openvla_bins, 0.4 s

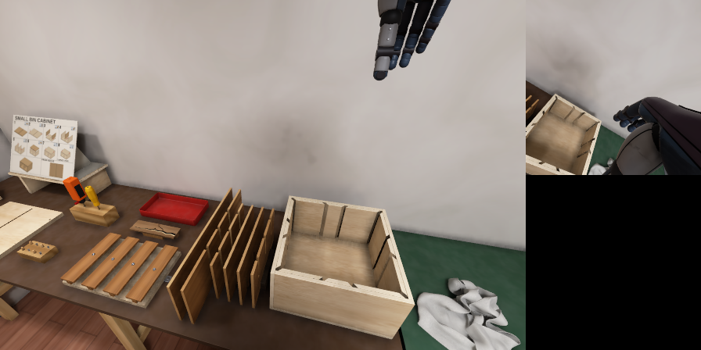R 140 -129 264, 0 84 54, 44 -48 76, 81, tips 13 -10 103, 18 89 104, 3 90 105, -11 90 102, -24 88 86. Base. Head 26 32. Camera 770, 0 -84 -54

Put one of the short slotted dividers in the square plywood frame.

127 128 129 128 128 128 255 128 128 128 128 128 128 128 128 128 128 128 128 128 128 128 154 194 170 128 128
